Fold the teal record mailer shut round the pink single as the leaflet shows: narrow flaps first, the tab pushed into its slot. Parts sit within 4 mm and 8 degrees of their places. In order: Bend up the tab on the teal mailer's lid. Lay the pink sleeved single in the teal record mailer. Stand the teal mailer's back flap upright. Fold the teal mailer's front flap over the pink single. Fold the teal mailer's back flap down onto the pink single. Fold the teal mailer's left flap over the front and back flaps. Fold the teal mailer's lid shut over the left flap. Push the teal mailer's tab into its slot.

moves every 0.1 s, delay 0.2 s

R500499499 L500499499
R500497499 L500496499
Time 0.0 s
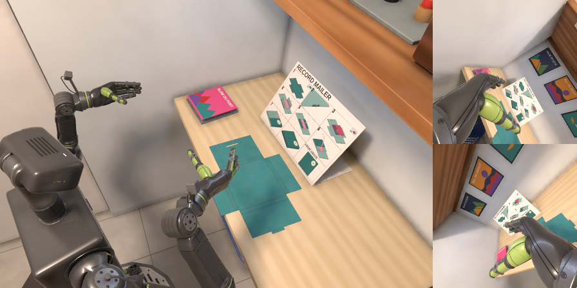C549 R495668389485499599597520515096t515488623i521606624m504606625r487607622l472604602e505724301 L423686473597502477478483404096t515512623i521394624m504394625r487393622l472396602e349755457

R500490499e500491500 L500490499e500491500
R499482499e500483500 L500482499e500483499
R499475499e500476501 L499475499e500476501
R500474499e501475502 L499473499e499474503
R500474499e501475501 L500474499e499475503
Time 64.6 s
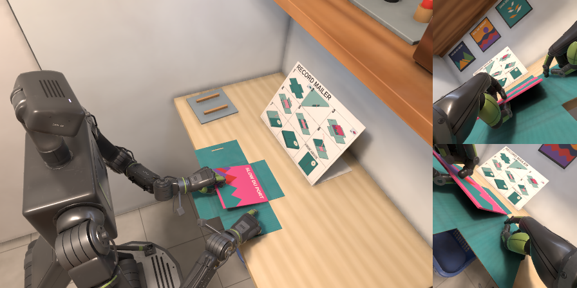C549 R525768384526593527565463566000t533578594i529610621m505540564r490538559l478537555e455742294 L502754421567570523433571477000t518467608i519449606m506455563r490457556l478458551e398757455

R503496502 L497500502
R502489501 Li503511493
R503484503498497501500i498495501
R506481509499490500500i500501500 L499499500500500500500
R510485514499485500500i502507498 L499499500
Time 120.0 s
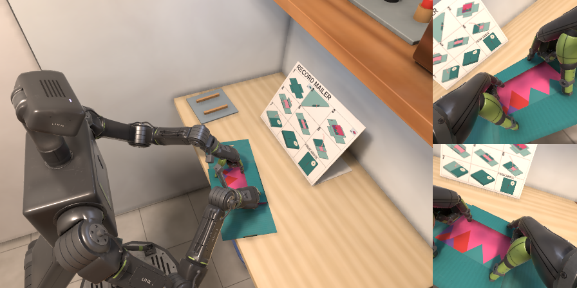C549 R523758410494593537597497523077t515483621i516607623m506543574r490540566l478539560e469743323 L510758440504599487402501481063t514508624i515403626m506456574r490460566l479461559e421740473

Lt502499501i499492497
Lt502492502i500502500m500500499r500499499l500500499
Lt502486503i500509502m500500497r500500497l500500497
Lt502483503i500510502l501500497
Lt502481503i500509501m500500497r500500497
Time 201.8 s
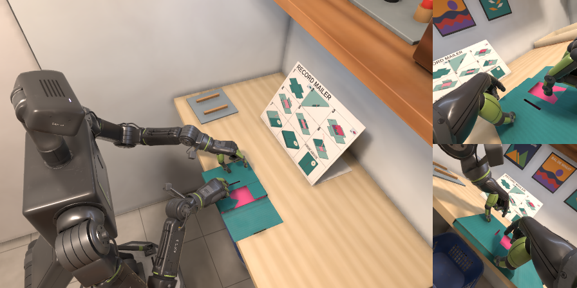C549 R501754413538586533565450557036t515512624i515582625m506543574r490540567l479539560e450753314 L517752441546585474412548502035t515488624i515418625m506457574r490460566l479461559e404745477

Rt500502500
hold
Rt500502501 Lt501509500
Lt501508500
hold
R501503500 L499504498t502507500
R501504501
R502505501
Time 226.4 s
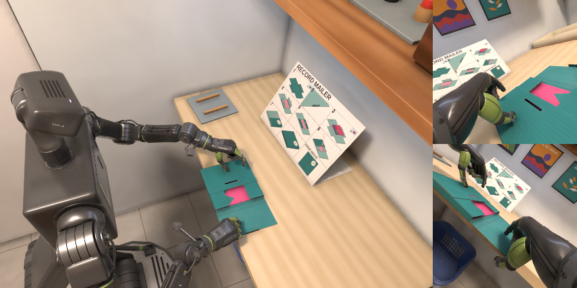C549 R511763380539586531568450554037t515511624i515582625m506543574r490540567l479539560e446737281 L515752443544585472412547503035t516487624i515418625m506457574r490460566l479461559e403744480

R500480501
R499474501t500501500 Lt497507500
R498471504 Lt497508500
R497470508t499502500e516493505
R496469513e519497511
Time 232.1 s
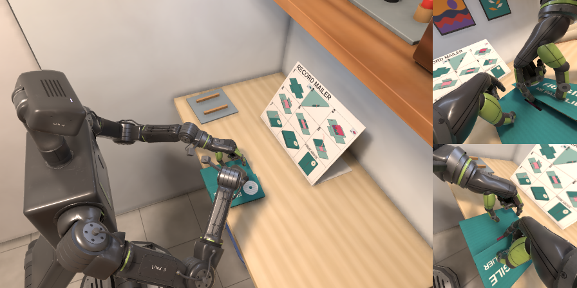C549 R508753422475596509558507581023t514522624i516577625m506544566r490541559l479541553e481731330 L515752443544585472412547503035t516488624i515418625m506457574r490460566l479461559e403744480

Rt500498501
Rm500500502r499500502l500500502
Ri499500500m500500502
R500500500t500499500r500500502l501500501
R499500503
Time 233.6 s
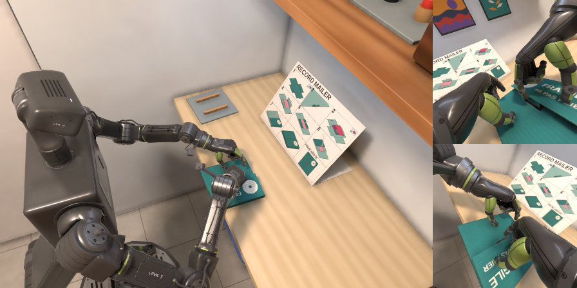C549 R508752423486596524558488580038t515510624i515582625m506544574r490541566l479539560e477735324 L515752443544585472412547503035t515488624i515418625m506457574r490460566l479461559e403744480

hold
Rt501500500
Rt501501500
R499500499501501499500 Lt497508499
R499501499504501497500t500502500
R499502498506502496500
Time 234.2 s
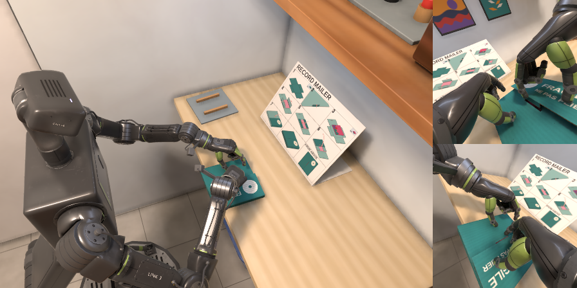C549 R508752423486596525558488580039t515509624i515582625m506544574r490541566l479539559e477735324 L515752443544585472412547503035t516488625i515418625m506457574r490460566l479461559e403744480

R499502497507502496500t500502500
R499502497506502496500 Lt497508500
Rt499502500
R499500500501501499500
hold
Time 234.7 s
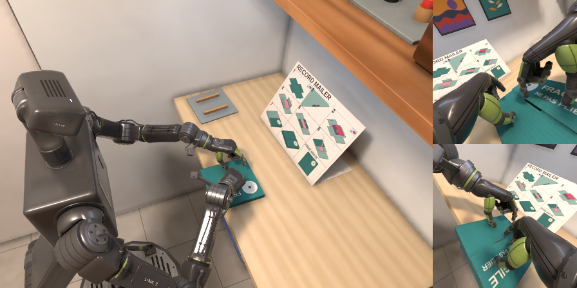C549 R508753422494594534560476577037t516511624i515582625m506544574r490541566l479539559e473739320 L515752443544585472412547503035t515488624i515418625m506457574r490460566l479461559e403744480

Rt499500500 Lt497509499
hold
R499501500501500499500
R499503500502501499500
R499504499502501498500
R499505499502501498500 Lt498508500
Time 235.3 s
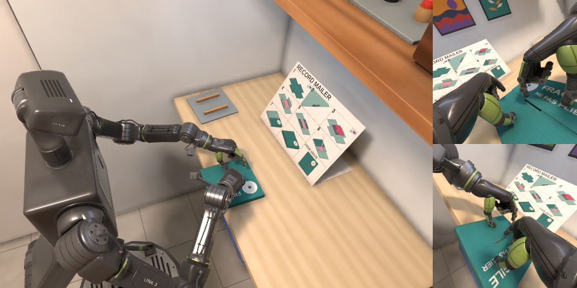C549 R508753423495593535560475576037t515511624i515582625m506544574r490541566l479539559e472740320 L515752443544585472412547503036t516489624i515418625m506457574r490460566l479461559e403744480

Lt498507500
R500506500
hold
Lt499507500
R500505500 L500502500
R500502500 L500498500
R500498500 L499493500
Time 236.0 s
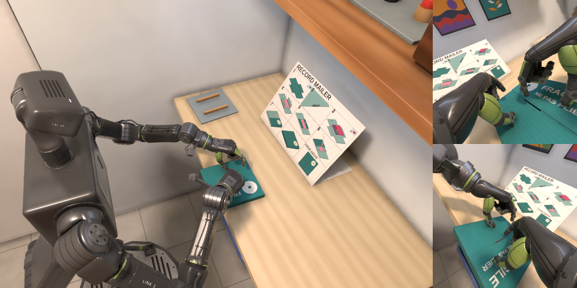C549 R508753422497593537561472575037t516512624i515582625m506544574r490541566l479539559e471741319 L515752443544585472412547503035t515488624i515418625m506457574r490460566l479461559e403744480

R499494500 L499489499
R499491500t498499500 L499487499t500500501
R499490499t500499500 Lt500496501
R499491499t501500500 Lt501495500
R499494499t501500500
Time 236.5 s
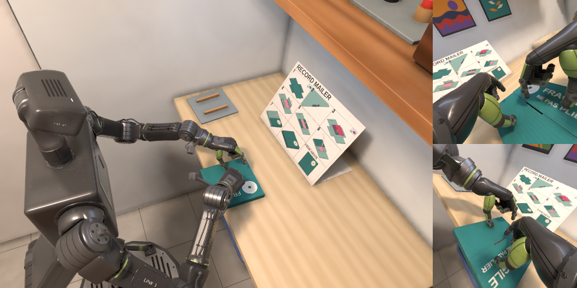C549 R508751423497593537561472575037t515511624i515582625m506544574r490541566l479539559e471740319 L515749443544585472412547503042t514494624i515418625m506457574r490460566l479461559e404743481

R499497500 Lt500498500
Lt500499500
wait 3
R499499499
R499499498
hold
hold
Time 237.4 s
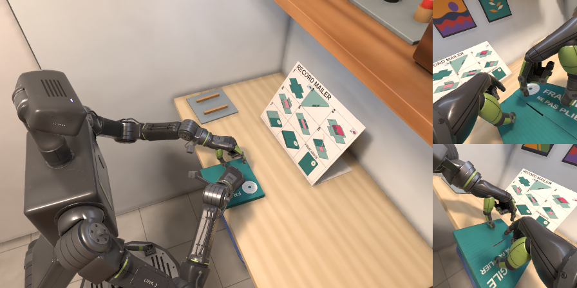C549 R508749422497593537560472575037t515511624i515582625m506544574r490541566l479539559e472740319 L515748443544585472412547503036t515489624i515418625m506457574r490460566l479461559e404743481

R499488498t500498500i500503500 L496486500501499500500t500502500i501497500
R498477494499502499500t500486500i500514500 L491474502502499501500t500514500i501485500
R494474480497505495500t500477499i500520500 L478472507505498502500t500523499i501480500
R490478466496508492500i500518498 L464478511508496503500i500482499
R488481459495510491500i500510498 L457481512510495504500i500490498
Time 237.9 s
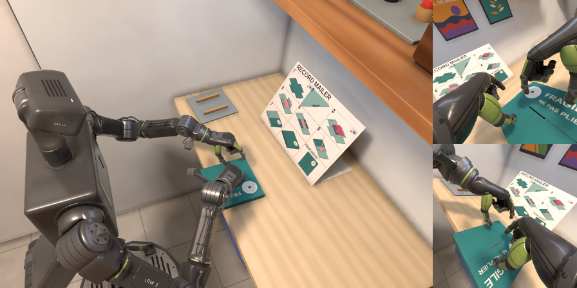C549 R507743420499593536562472573049t515503625i515591626m506544574r490541566l479539559e473738319 L513741444544586475411546503048t515496625i515409626m506457574r490460566l479461559e404742482

R487482457495511490500 L457482512511495505500
R488483456494512490500 L458483513511495505500
R489485459494511491500 L461485512510496505500
R493490474496507494500 L475490508506497503500
hold
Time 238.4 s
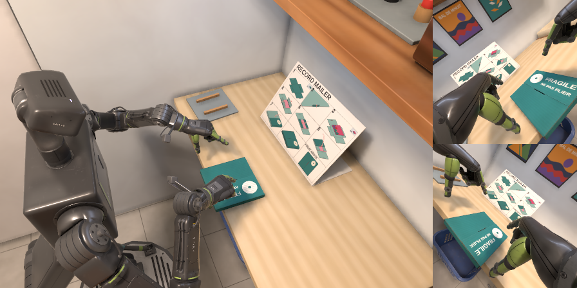C549 R501733396524594524570466563072t515488623i515605624m506544574r490541566l479539559e470736304 L489731453539592497408539503071t515512623i515394624m506457574r490460566l479461559e393735493

hold
hold
L499499499
hold
hold
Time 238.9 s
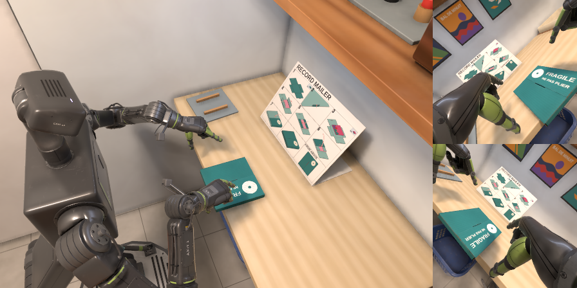C549 R501732394526594522571466561072t515488623i515605624m506544574r490541566l479539559e470736303 L487731454538593499407538502071t515512623i515394624m506457574r490460566l479461559e392734493

hold
R499499499
hold
hold
hold
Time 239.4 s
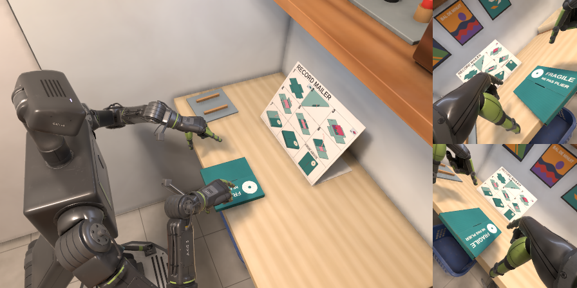C549 R501732394526594522571466562072t515488623i515605624m506544574r490541566l479539559e470736303 L487731454538593499407538502071t515512623i515394624m506457574r490460566l479461559e392734494

hold
hold
hold
hold
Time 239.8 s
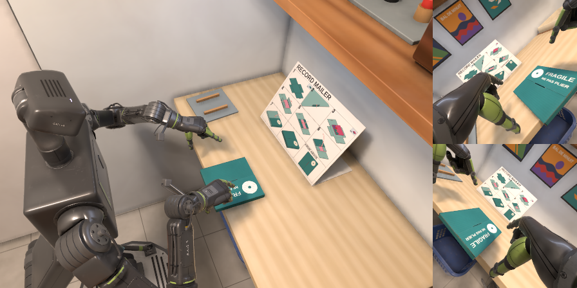C549 R501732394526594522571466561072t515488623i515605624m506544574r490541566l479539559e470736303 L487731454538593499407538502071t515512623i515394624m506457574r490460566l479461559e392734494

hold
hold
hold
hold
hold
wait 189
done
